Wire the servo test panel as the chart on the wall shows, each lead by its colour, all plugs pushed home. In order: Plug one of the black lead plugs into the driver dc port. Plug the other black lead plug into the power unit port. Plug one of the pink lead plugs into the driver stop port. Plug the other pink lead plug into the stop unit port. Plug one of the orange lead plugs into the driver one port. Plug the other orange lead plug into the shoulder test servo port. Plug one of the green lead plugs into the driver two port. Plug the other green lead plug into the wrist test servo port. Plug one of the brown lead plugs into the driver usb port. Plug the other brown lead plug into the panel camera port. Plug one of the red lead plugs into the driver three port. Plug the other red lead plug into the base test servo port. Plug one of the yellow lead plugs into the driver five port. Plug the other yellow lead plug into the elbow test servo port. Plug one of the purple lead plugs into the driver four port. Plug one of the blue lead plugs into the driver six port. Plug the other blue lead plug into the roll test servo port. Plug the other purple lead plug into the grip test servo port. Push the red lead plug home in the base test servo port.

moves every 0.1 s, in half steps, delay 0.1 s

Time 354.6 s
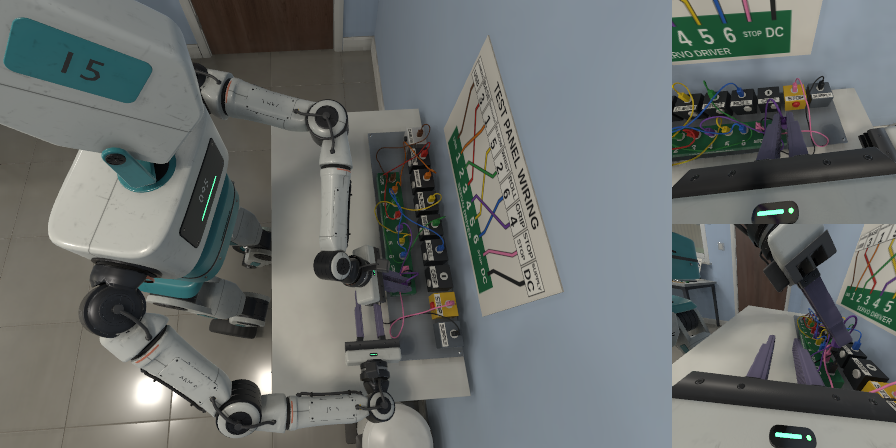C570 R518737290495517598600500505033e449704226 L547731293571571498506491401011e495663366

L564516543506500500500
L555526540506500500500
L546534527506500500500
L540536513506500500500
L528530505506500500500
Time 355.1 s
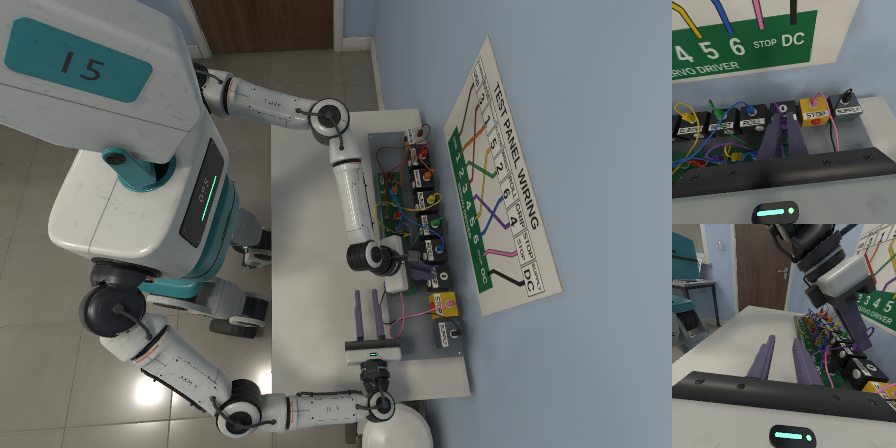C570 R518737290495517598600500505033e449704227 L562738302570571503506498400011e496666370

L518520502
hold
L503502499
hold
L500500500
hold
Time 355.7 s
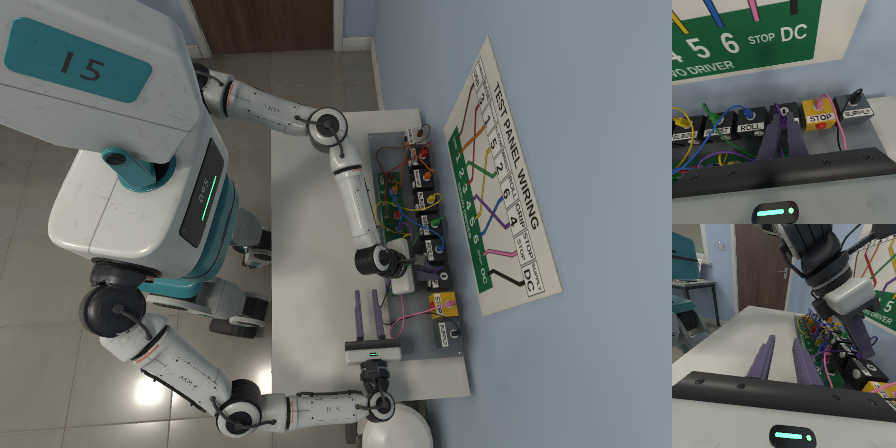C570 R518737290495517598600500505033e449704227 L566741302570571504506500400011e495670367

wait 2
L513500498
L526502498
L537506497
L544506499501502498500
L537508503
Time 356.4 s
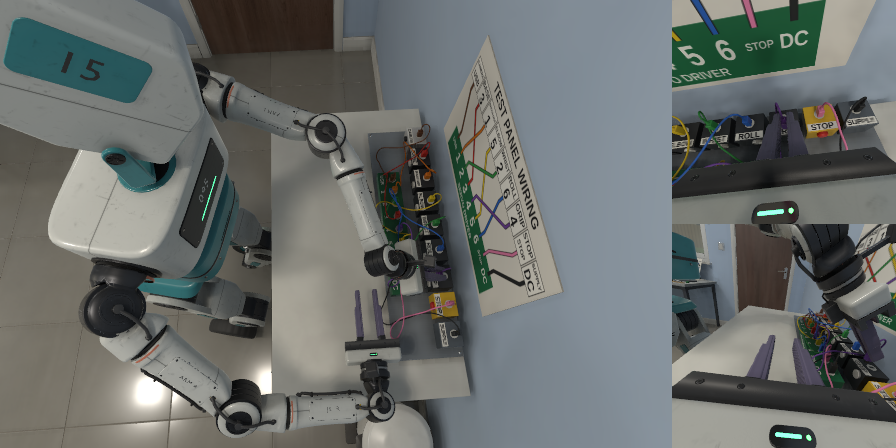C570 R518737290495517598600500505033e449704227 L572742302570571504506500400011e494671364

L524510505
L511512505
L503510503
L499508502
L500506500
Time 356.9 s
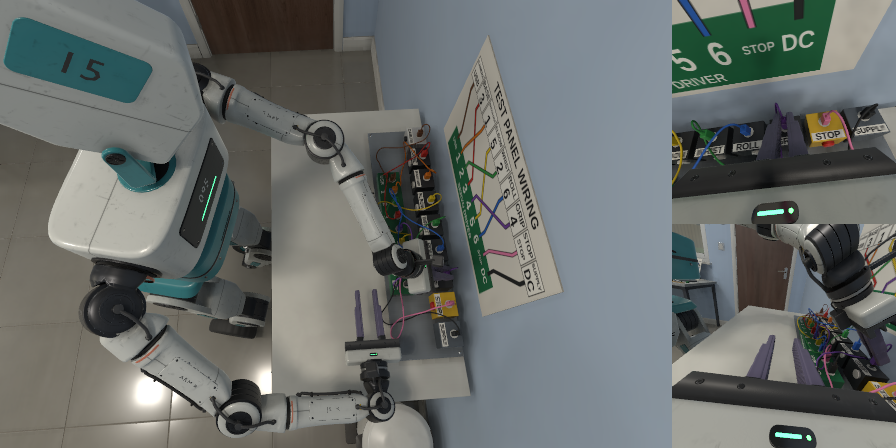C570 R518737290495517598600500505033e449704227 L577745303571571504505500400011e493674362

hold
hold
L500500500
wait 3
L500502500
L500508500
L500512500
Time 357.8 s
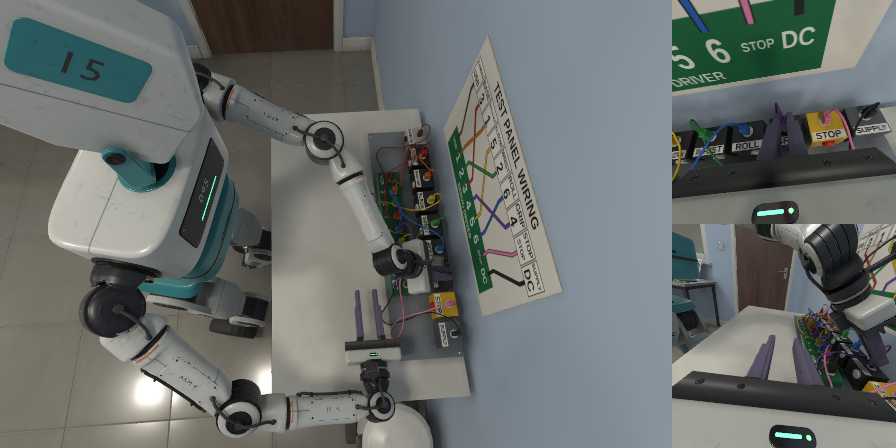C570 R518737290495517598600500505033e449704227 L577746303571570504505500400011e493674362

L500518500
L500524500499500502500
L498530499
L498530499
hold
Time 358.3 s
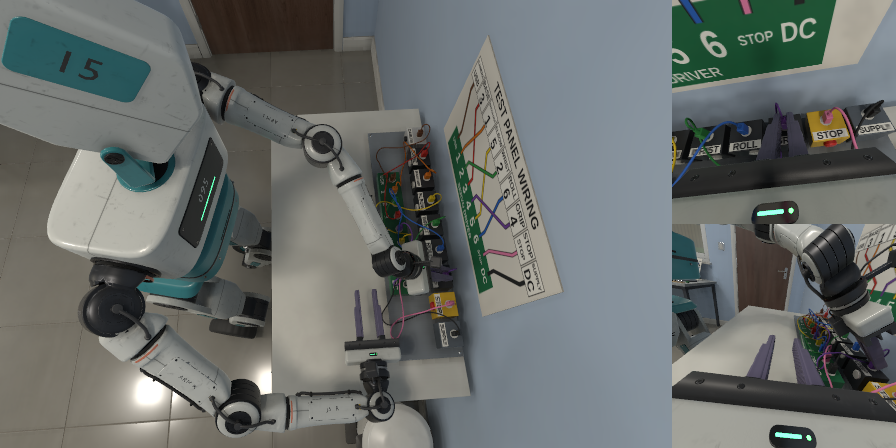C570 R518736290495517598600500505033e449704227 L577748303572570504505500400011e492676361

hold
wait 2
L498516499
L498506499
L498500499
L498498499
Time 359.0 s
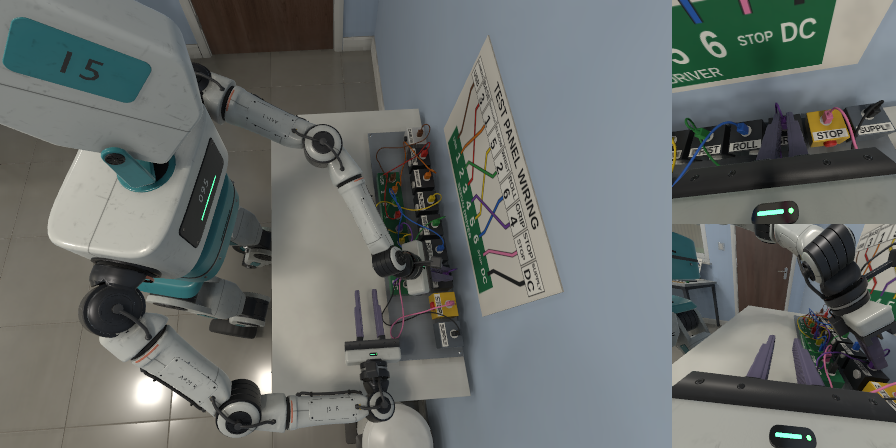C570 R518737290495517598600500505033e449704227 L577748303571570504505500400011e492676361

L498496499
hold
hold
L498496499500500500514
L498496499500500500513
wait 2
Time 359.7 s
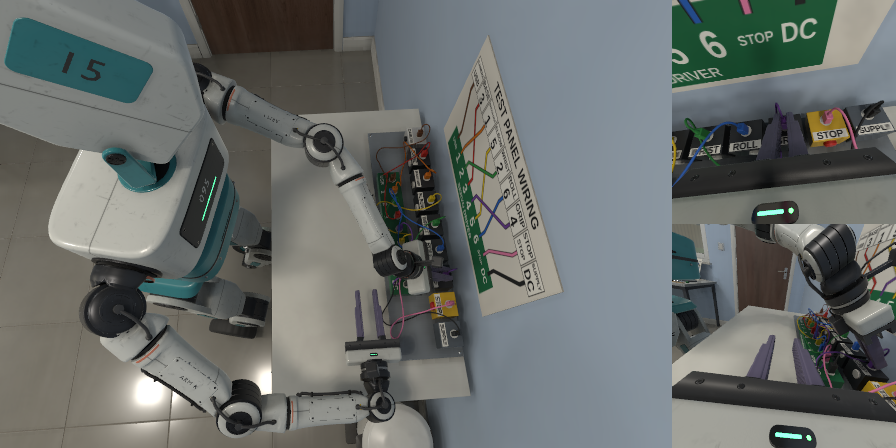C570 R518737290495517598600500505033e449704226 L577748303571571504505500400021e492676361

hold
hold
L497496501
L489488501
L477472499e512470516
L465454498
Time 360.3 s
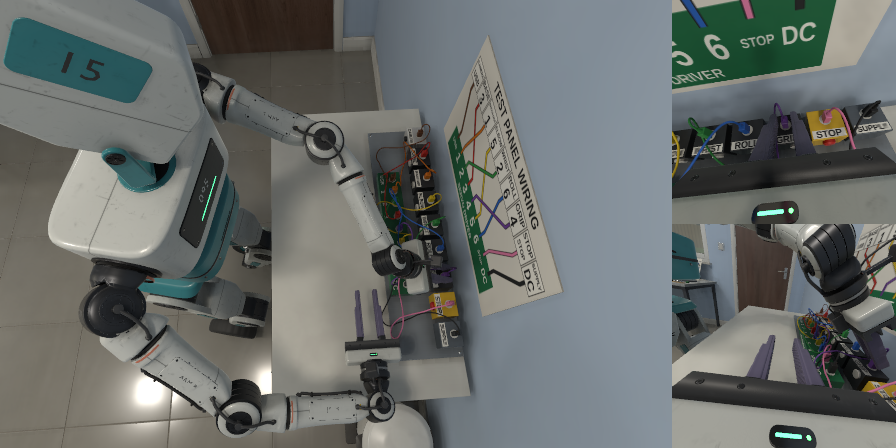C570 R518737290495517598600500505033e449704227 L576746303571571504505500400024e493675363

L456442501
L448432507
L444432524
L442440545
L446452567
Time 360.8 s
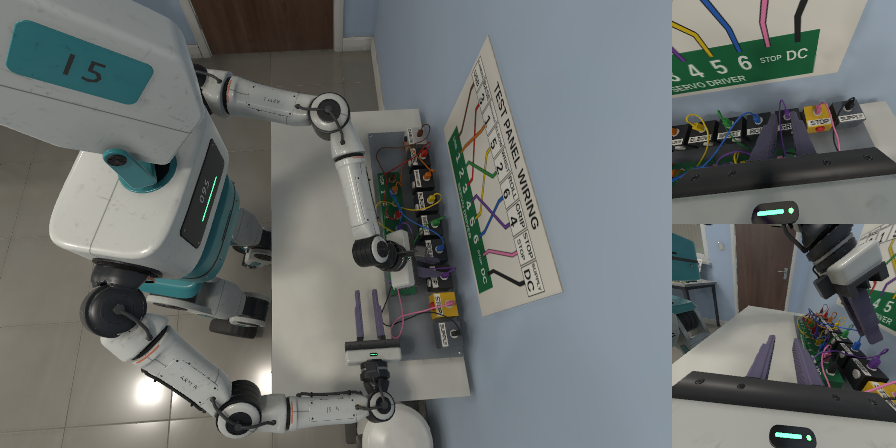C570 R518737290495517598600500505033e449704226 L563730305571570503505500400024e497661372

L454466586
L470480604
L485490615e491476608
L494498620e483482608
L498500621e474490609
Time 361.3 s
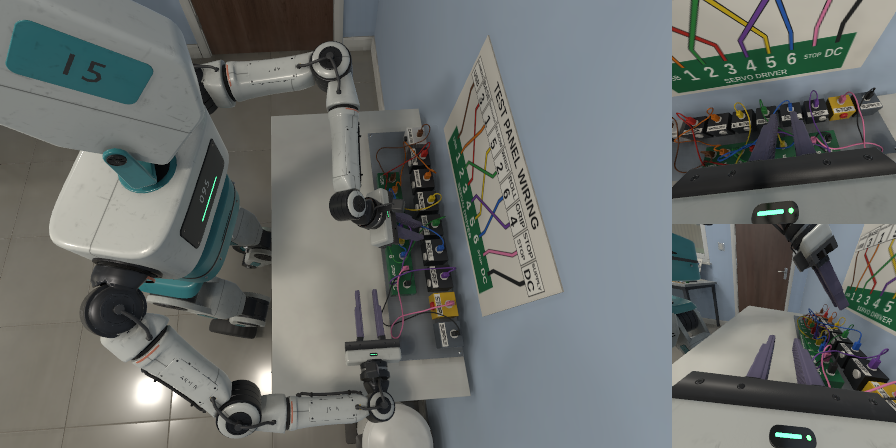C570 R518737290495517598600500505033e449704226 L553721329571570503505499400024e497652399

L497502623e464498615
L497502623e455500612
L497502623e446502605
L500500621e437506600
L502506616e432508592
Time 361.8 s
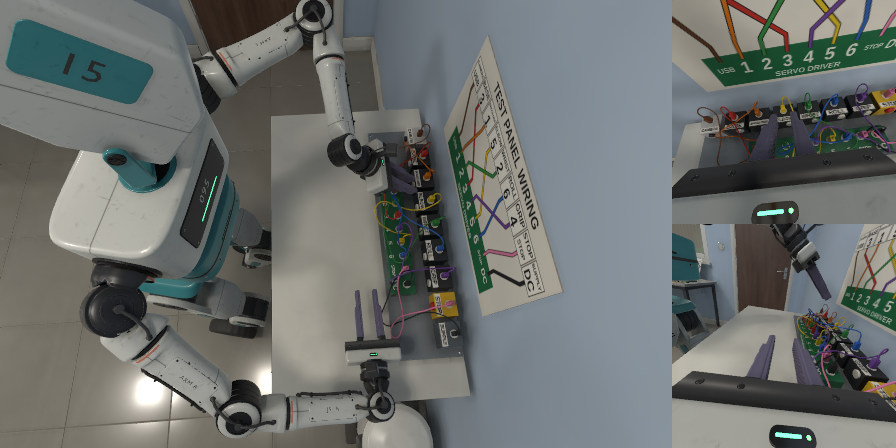C570 R518737290495517598600500505033e449704226 L552721362571570503505500400024e486651430

L505512606
L512520590
L517534572
L521542561
L525542554
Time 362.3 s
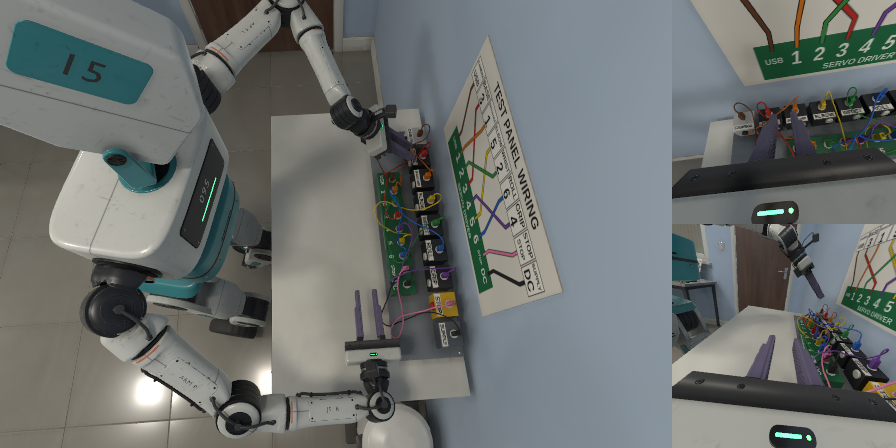C570 R518737290495517598600500505033e449705226 L554726389571571503505500400024e470656449

L520536544
L514526529e494502505
L507514517
hold
L499502502
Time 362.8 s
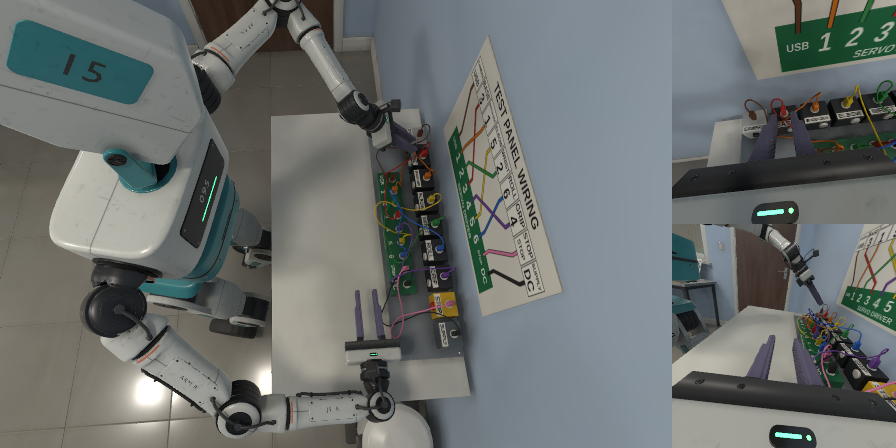C570 R518737290495517598600500505033e449705226 L559734399571570503505500400024e467658451

hold
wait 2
L513510500499500502500
L525520501501500504500
L537532503500500506500
L546538502500500508500
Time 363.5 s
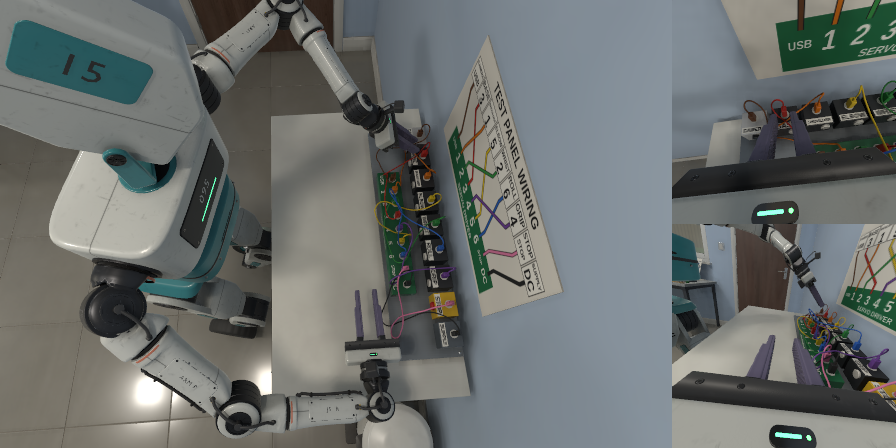C570 R518737290495517598600500505033e449705226 L561737400570572504505500400024e469659449

L544538501500500506500
L535532501499500504500
L523524501499500502500
L514514502
L506508502
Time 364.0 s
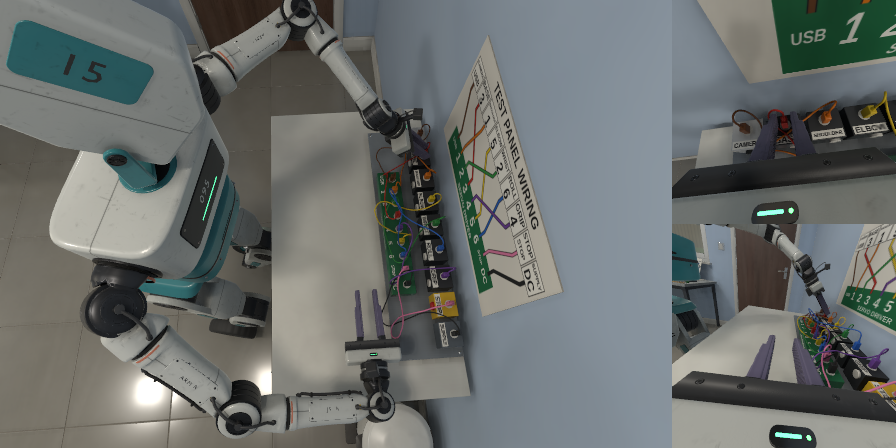C570 R518737290495517598600500505033e449705226 L572746400566575504505500400024e477661442

hold
hold
L500498500500500500476
hold
hold
hold
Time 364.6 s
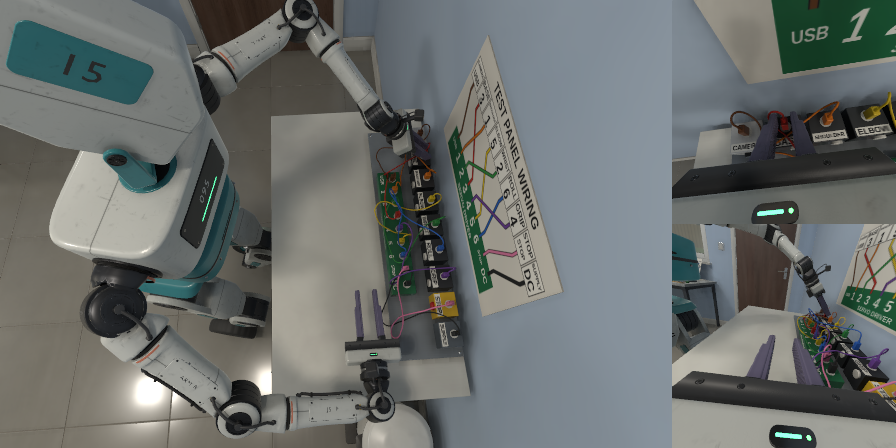C570 R518737290495517598600500505033e449705226 L572747400566575504505500400024e478662442

hold
hold
hold
hold
L500506500501500496500
L498510499500500492500
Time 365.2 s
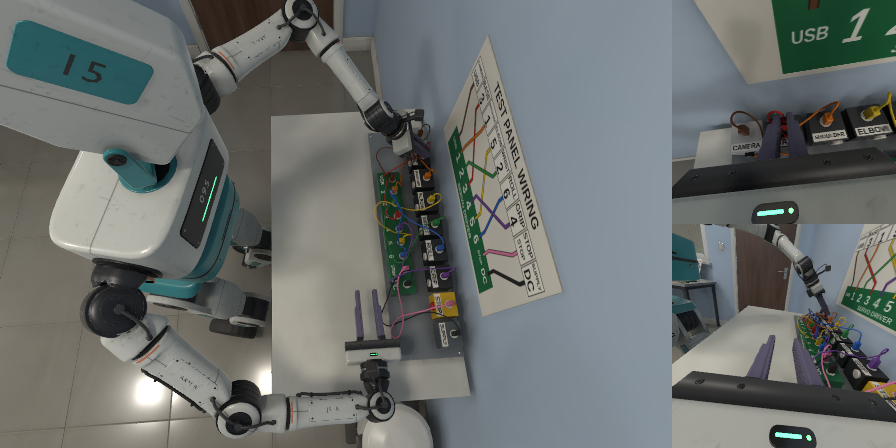C570 R518737290495517598600500505033e449705226 L572747400566575504505500400011e478662442

L498514499499500491500
L496518499499500496500
L496522499501500498500e503504497
L496526501
L497528501
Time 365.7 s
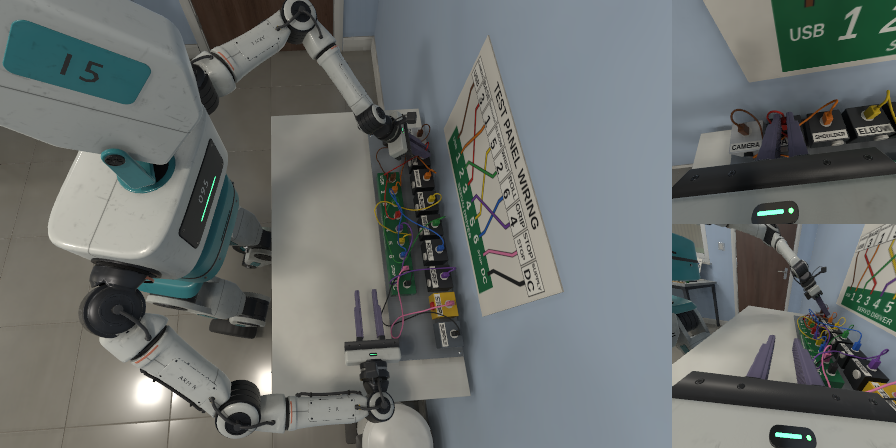C570 R518736290495517598600500505033e449704226 L572747400572569505506501400011e477664443

hold
hold
L498516499
L498506499
L498500499
L498498499
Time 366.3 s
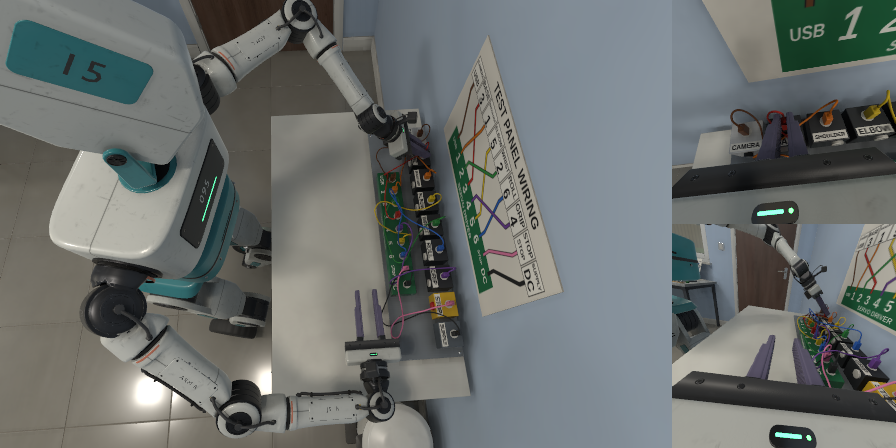C570 R518737290495517598600500505033e449705226 L572747400571570504506500400011e477663443

hold
hold
L498498499499500502514
L498498499499500502513
L498498499500500500500
hold
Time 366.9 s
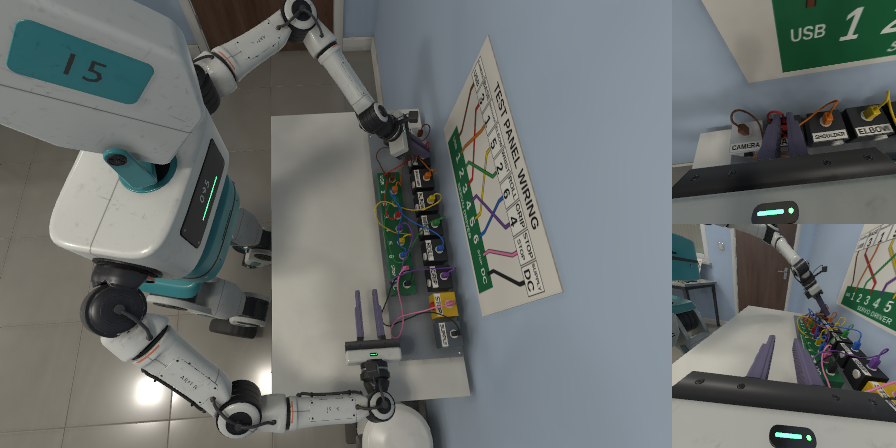C570 R518737290495517598600500505033e449704226 L572747400570571504505500400011e477663443

hold
hold
L498498499
L494490500
L485480500
